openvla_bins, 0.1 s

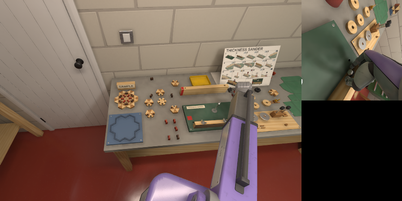R 545 115 897, -32 85 42, 93 20 31, 10, tips 14 26 121, 15 70 123, 7 32 79, -8 30 74, -17 31 64. Base. Camera 831, 0 -60 -80

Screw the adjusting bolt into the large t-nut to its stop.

128 128 128 128 127 128 32 128 128 128 128 128 128 128 128 128 128 128 129 128 128 130 128 128 128
